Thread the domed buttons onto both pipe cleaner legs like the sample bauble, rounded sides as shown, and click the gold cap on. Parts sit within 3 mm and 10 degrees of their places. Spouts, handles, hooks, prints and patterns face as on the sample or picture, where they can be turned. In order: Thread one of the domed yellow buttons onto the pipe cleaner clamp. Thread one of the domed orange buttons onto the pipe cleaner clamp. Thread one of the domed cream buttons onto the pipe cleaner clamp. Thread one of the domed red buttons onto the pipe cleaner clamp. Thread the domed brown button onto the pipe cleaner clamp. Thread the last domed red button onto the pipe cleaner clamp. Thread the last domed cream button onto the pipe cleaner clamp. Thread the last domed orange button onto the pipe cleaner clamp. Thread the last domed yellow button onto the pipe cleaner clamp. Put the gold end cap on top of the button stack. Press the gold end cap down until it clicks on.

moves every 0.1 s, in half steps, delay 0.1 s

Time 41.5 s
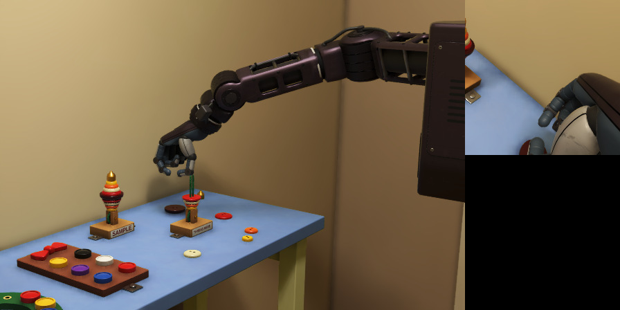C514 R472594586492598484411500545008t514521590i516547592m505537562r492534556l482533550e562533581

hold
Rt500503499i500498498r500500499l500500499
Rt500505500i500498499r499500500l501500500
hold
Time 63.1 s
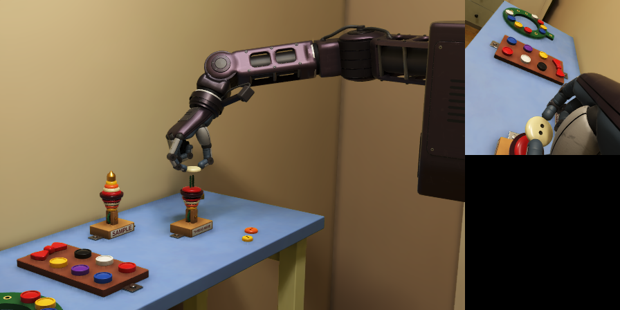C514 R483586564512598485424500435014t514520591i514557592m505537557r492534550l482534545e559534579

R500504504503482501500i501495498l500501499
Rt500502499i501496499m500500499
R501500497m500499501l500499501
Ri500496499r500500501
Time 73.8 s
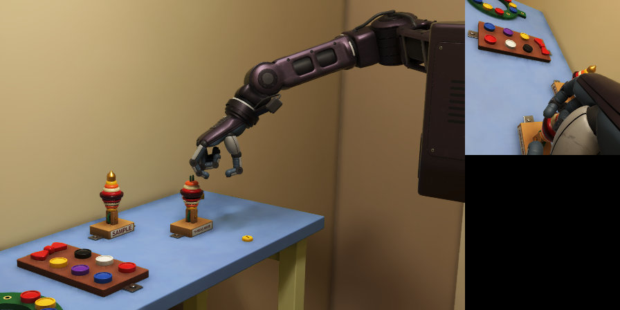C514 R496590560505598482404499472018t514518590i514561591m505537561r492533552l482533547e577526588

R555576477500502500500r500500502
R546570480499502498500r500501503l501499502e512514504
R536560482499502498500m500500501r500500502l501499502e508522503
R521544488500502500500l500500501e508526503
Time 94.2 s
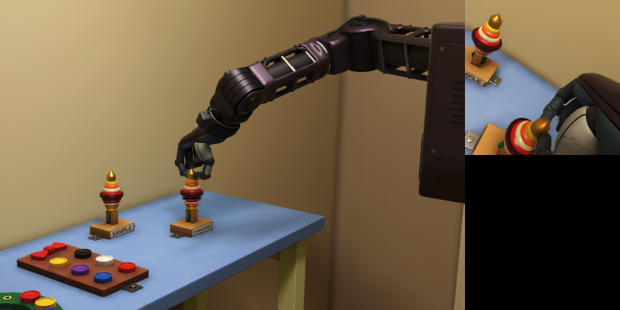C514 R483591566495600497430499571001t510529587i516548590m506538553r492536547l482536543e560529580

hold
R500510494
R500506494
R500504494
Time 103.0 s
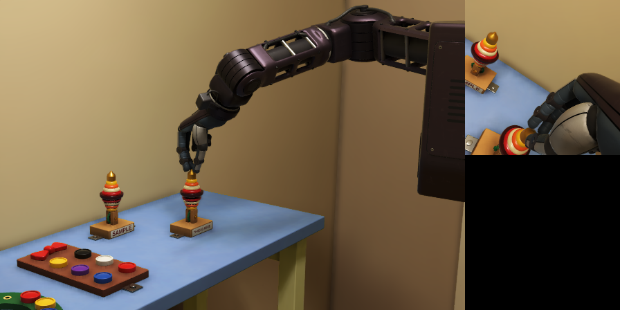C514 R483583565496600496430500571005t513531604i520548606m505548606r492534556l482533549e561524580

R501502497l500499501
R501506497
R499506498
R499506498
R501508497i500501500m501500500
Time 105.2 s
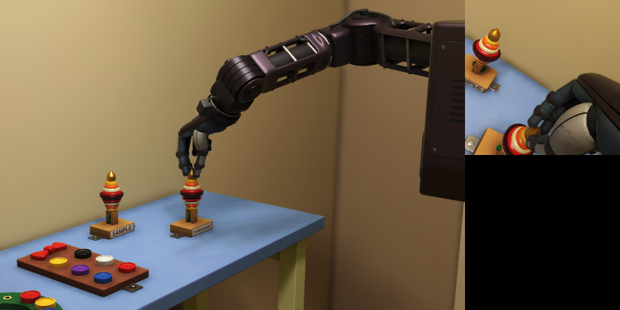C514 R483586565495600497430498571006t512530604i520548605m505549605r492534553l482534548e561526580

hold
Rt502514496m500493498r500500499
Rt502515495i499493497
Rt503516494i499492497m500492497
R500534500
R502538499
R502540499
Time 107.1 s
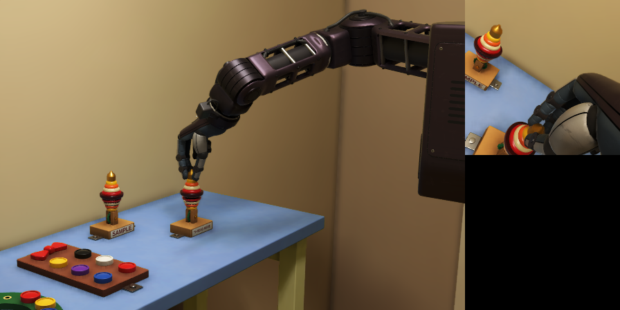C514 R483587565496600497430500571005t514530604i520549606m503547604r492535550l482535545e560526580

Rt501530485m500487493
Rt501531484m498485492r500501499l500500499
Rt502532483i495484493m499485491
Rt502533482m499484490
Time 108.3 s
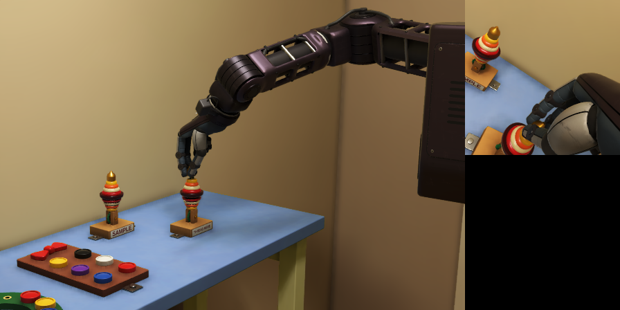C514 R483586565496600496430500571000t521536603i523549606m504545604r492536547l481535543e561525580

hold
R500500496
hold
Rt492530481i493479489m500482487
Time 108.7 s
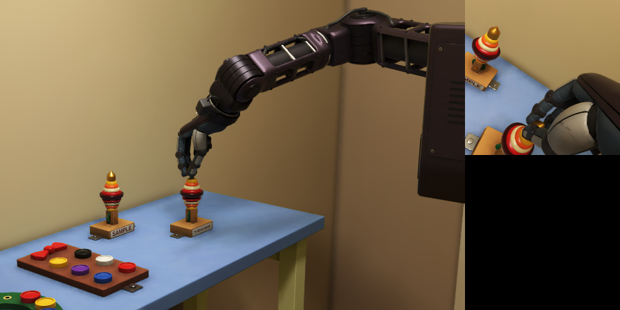C514 R483586565496600496430500571000t520535603i523549606m504546604r492536547l481535543e561525580

hold
hold
R502500495t491530481m500483488
R504500494
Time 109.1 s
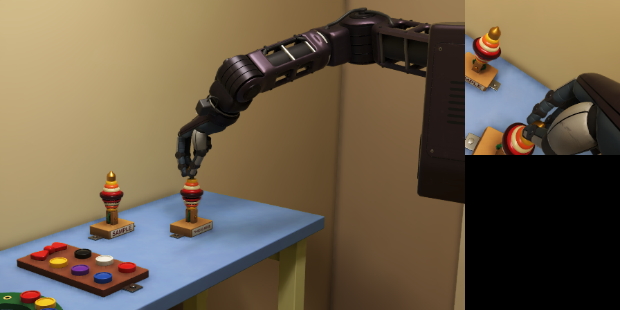C514 R483586565496600496430500571000t520535603i522550606m504545604r492536547l481535543e561525580

R504502494t490529482i494478489
R502506495
R501508497
R499508498
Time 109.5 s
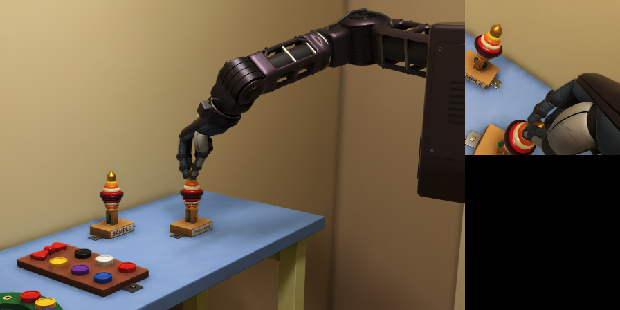C514 R484587565496600496430500571000t520535603i521551606m504545604r492536547l481535543e561526580

R499506498
hold
hold
Rt494517493i497488496m500491495
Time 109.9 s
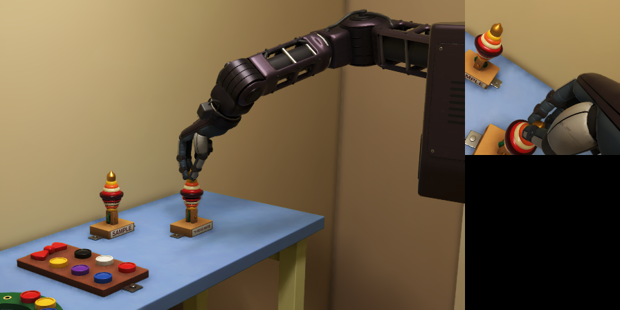C514 R484587565496600496430500571000t520535603i521550606m504545603r492536547l481535543e561526580

R499502498t500501500i500500501m500499500
R497500499t500498500i500502500m500503501
R497498499t500497499i500504499m500505501
R497492499t497495500i499504499m501508501r500500501l500500501
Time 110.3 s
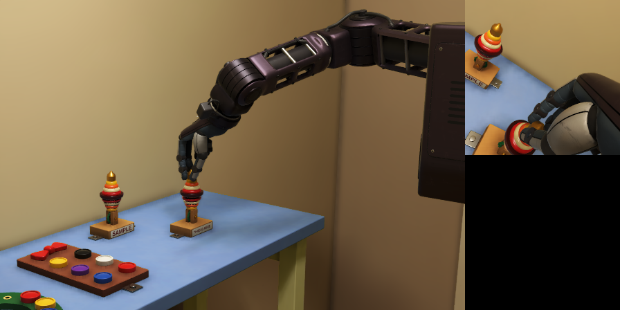C514 R484587565496600496430500571006t521531604i521553606m503546603r492536547l481535543e561526580

R499486498t494494500i499503499m501509501r500499504l501498504
R499480498t493494501i499500500m502508502r500499503l500499503
R501480497t495497501m502502501r500497503l501498504
R501486497r500498503l500499503
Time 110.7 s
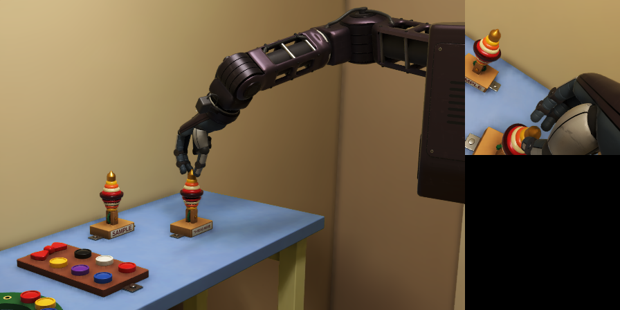C514 R483584565496600496430500571019t514525604i520555606m504556605r492535551l482534546e561525580

Ri500499500l501499502
Rl500500501
Rr500500501l500500501
Rt500505500i500494500m500496501r500501502l500500501
hold
R499500498t500505500i500493500m500495500
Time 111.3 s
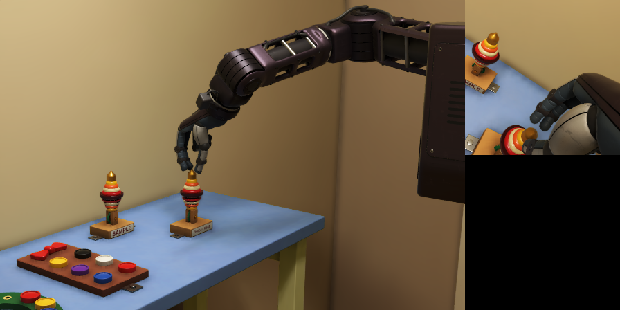C514 R483583565496600496430500571015t513525605i520553606m506554605r492533554l482533549e561524580

Rt500505500i500493500m500494500
Rt500505500i500493500m500494500
Rt500505500m500494500
Rm500498499
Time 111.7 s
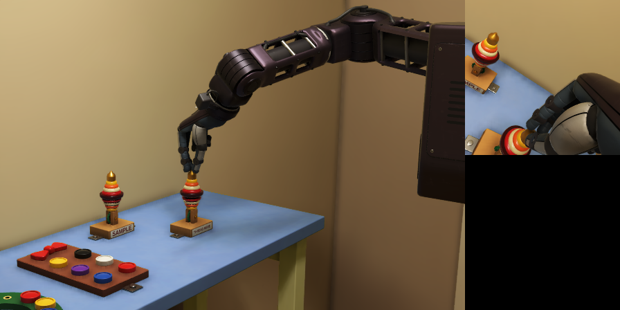C514 R483583565496600496430500571000t513533605i520543606m506547606r492534555l482533550e561524580

R501502497t500507497i499496498m499495497
R501504497r500500499l500500499
R501504497t501509497i499495498m499494498r500500498
R501504497
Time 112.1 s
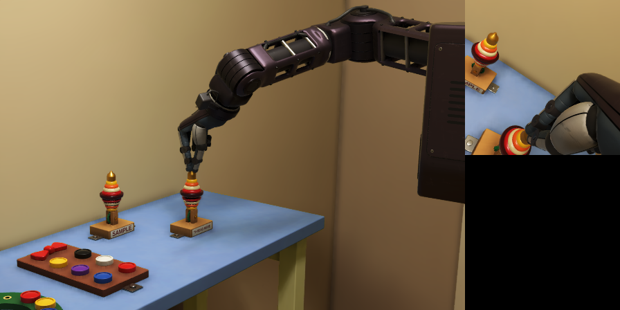C514 R483583565496600496430500571000t512535604i519538604m505544604r492534555l482533550e561524580

R499506498l500500499
R499506498
hold
hold
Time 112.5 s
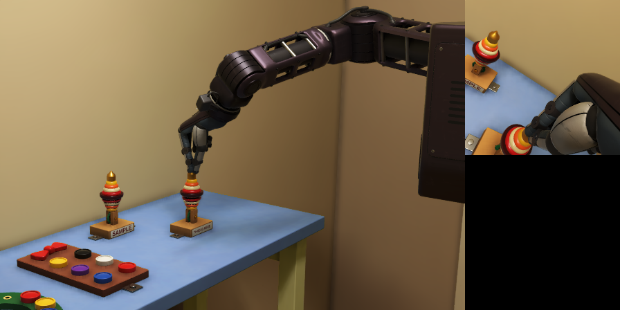C514 R483584565496600496430500571000t511535604i519537604m504541604r492534553l482533548e561525580

Rt501497500i500508502m499506501
hold
Rm499506502
Ri499508502m499509504
Ri499508502m498513505
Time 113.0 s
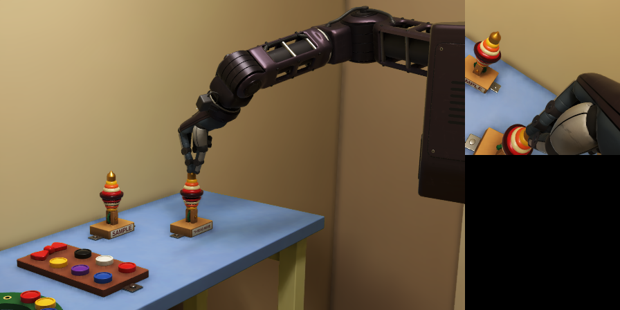C514 R483584564496600496430500571000t511532604i519539604m504543603r492534553l482533548e561525580

Ri498508502m499516506
Rt501500500i498508502m499516506
Ri497508502m501515505
Rm502512504
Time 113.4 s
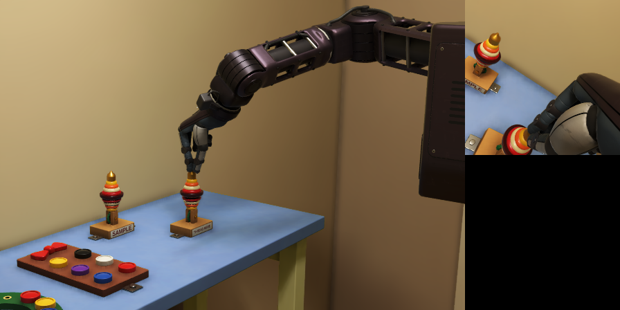C514 R483583564496600496430500571001t511532604i517542605m503549605r492534553l482533548e561525580

Ri500508502m501494499
Ri503507502m500489497
Ri503507502m499489497
Rt501500500i503506501m500494498r500500502l501500502
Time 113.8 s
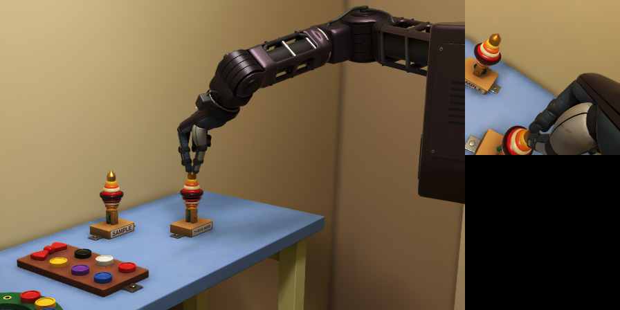C514 R483584564496600496429500571005t512532604i517546606m504553608r492534553l482533548e561525580

R502498499t501499500i503503498m501497498
R500492500i502504498
R500490500i502505497m501498498
Ri501502500m501499500
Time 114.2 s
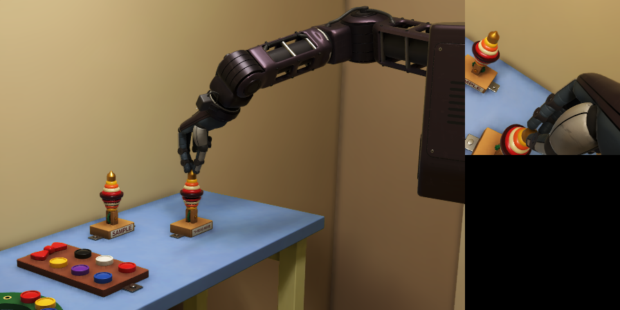C514 R483584565496600496430500571004t513531604i520547605m504548605r492534555l483533550e561525580

Ri500499501m501500500
hold
hold
hold
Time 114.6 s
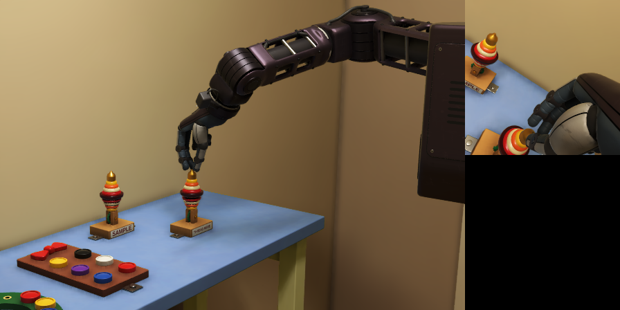C514 R483583565496600496430500571004t513531604i520548605m505547605r492534555l483533550e561524580

R501504497
R501510497
R501512497
R501510497m500501501
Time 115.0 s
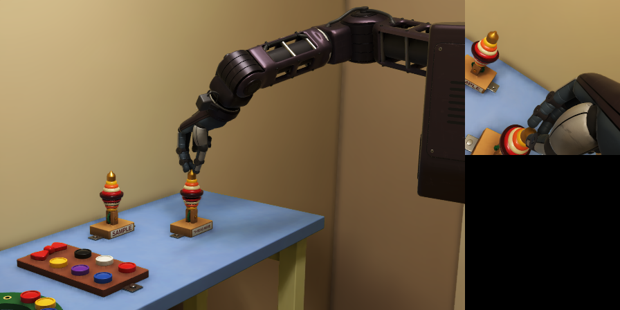C514 R483584565496600496430500571004t513531604i520548605m505547604r492534555l483533550e561525580

R500514496
R500518496t500501500m500502501
Rt500505498i499497499m500498499l500500499
Rt501507498i499496499m500497498r500500498l500500498
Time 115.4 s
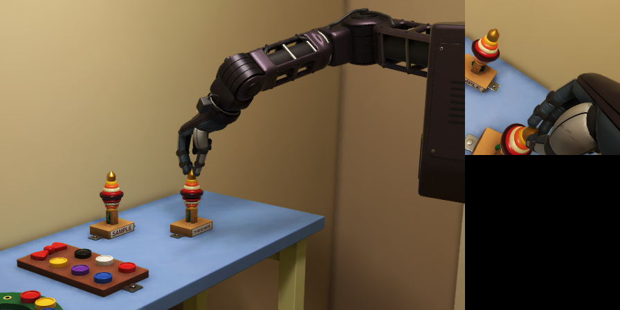C514 R483585565496600497430499571006t512531604i520549605m505549605r492534555l483533550e561526580

Rt502508498m500496498
Ri499495499m500495498r500500497l500500498
hold
R499512498r499501498l500501499
Rr499501499
hold
Rr500500501
R499514498
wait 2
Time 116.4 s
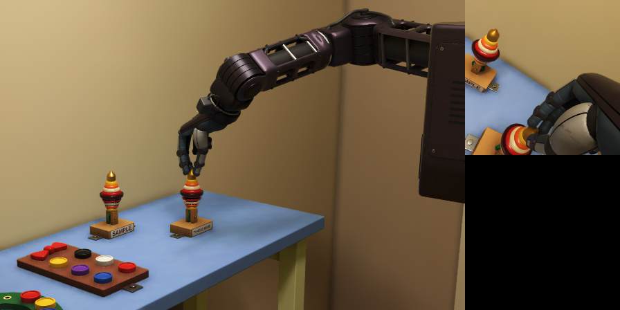C514 R483585565496600497430499571005t512531604i520548606m505549605r492534552l482534547e561526580

R499516498t502510497i498495498
Re497500499
R501518497t503512496i498494497m499494497r500500499
Rt503513495i499493497m499493497
R502520499t503514495
R500522500t503515494i498492497m500492496l500500499
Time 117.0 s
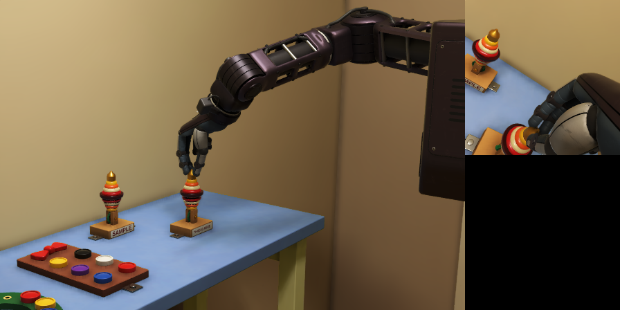C514 R483585565495600497430499571005t512531604i520548605m505549605r492534552l482534547e561525580

hold
R500524500t503518493i498491497
hold
Rt503520492i498489496m500491496r500501499
hold
Rt503522491i497488496m500490496
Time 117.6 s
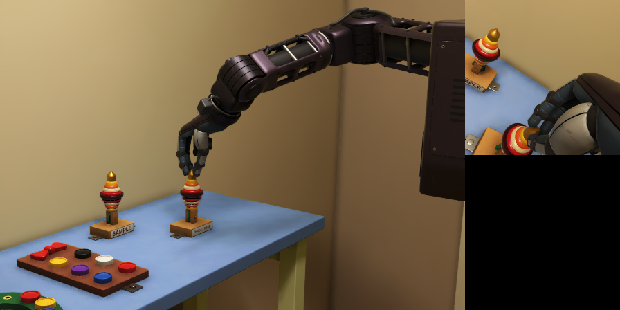C514 R483585565495600497430499571004t512532604i520548605m505548605r492535551l482534546e561525580

Rt504523490m500489495r500500499l500500499
hold
R500526500t504525488i497486494m500488494
R499528498
R499530498t505526487i497485494
R499530498t505527486i497485493m499487493r500501499
R499532498
R499536498t506529485i496484493m499486492l500501499
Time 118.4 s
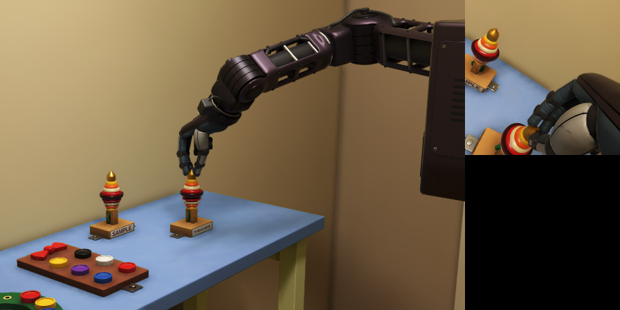C514 R483585565495600497430498571004t511533603i521548605m505549605r492535549l482534545e561526580

hold
R500538500t507530484i497483493m500485492r500500499
R500540500t507531483i497481492
R501540502
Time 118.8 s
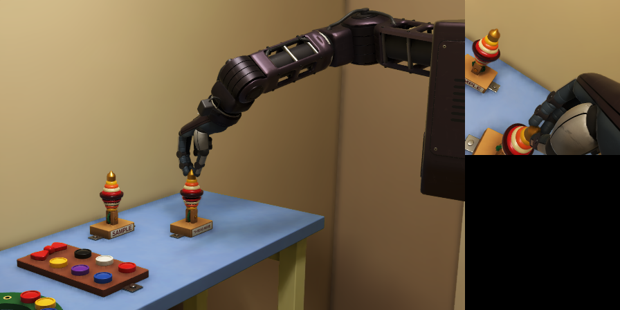C514 R483586565494600497430498571002t509533603i521548605m503548604r492536549l481535544e561526580

R494532507t509523487i495493496m502495497l501500499
R492520507t509524486m502493497
Rt508525485i500501501m502492496
Rt508525485i500500501m501491495
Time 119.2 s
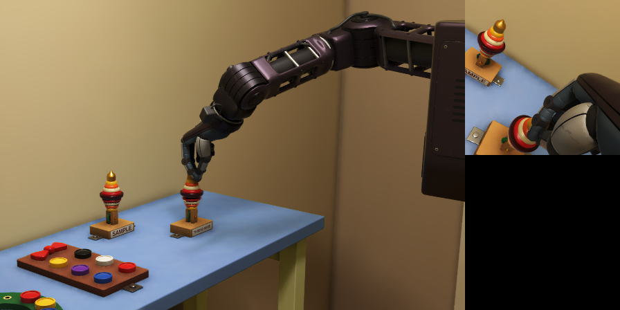C514 R485588564495600497429499571000t509539601i517533598m503542602r492536548l482535543e560527580

Rt508526484i499499500m502490495
Rt509527483i500498499m501490494
R490518506t509528482i500499500m500488493r500501499
R497508499
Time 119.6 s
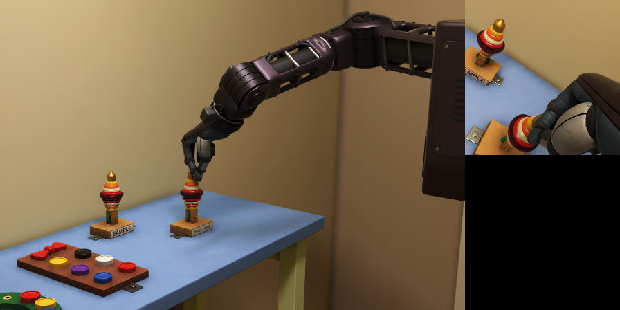C514 R485589564496600497430499571000t509540601i517527596m504541602r492536548l482535543e561527580

R502498493t508529481
R503488492m499487492
R502480495i499499499
R500472496
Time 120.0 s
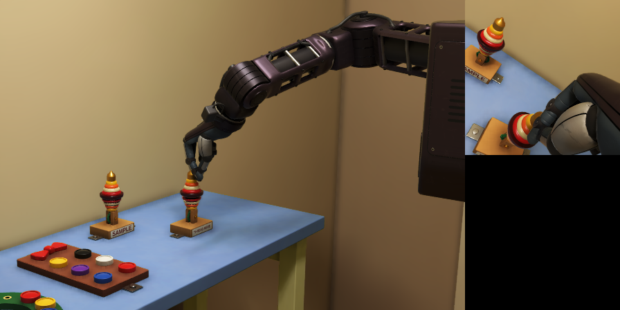C514 R486588564496600497430500571000t511542601i516530598m505543603r492536547l482535543e562526581

R500468496t506524484i500499499m499487492e500466496
R499464498t505519489i500501501m499489495l500501499e499454492
R497464499t505522486i500499499m499487493e502464495
R499476498t507526482i499496498m498485492e501484497
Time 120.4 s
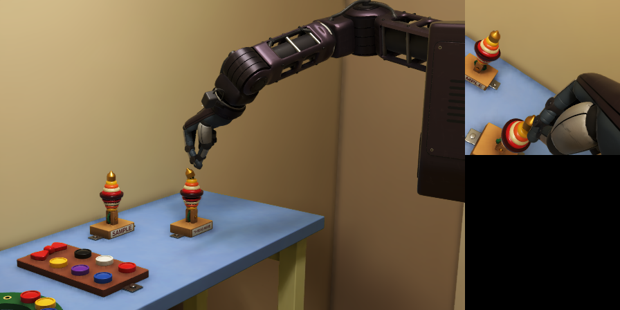C514 R485580563496600496430500571000t511543601i517532599m506544603r492536547l482535543e562519580

Rm498484491
hold
hold
R497500499t505520487i501500500m499489494r500499501l500500501
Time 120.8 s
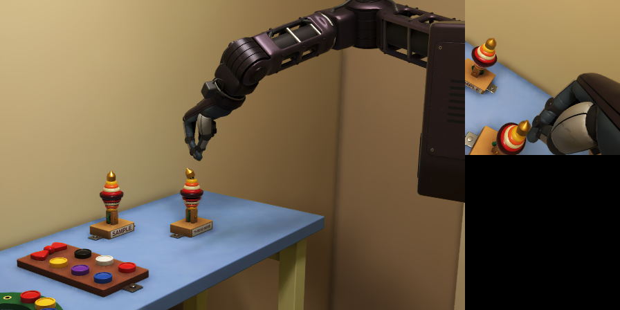C514 R485578563496600496430500571000t511543601i517532599m505544603r492536547l482536542e562518580

R493502503t501500498i503513505m500503500r499500503l501498502
R489506504t499479503i505524506m500517502r500498506l500498504
R489510504t498473504i504523506m499518503r500499504l500498504
R493516503t499474504i504521504m499515502
